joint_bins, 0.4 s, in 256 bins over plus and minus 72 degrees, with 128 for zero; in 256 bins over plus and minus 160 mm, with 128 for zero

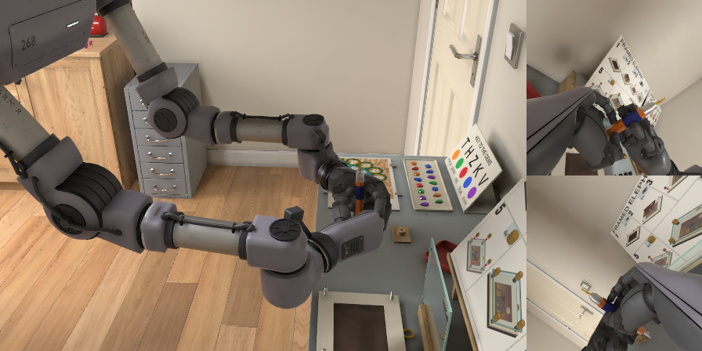R joints 29 -4 60 94 -58 -5, 618 28 226, -12 99 8, 99 11 6, 16, tips 15 30 124, 22 61 125, 5 61 125, -12 43 56, -28 40 51. L joints 20 -2 73 83 -48 5, 619 26 190, 8 -100 -4, -100 -8 1, 3, tips 15 -32 107, 22 -57 109, 5 -44 63, -12 -42 56, -28 -40 51. Torso joints 632. Base. Camera 703 -782 712, -27 83 -49, 96 29 -3

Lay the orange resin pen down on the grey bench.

128 128 128 128 128 128 88 128 124 129 128 133 129 128 132 128 128 127 134 128 127 134 128 128 128 128 128 128 0 128 128 128 128 128 128 128 128 128 128 128 128 128 128 128 128 128 128 128
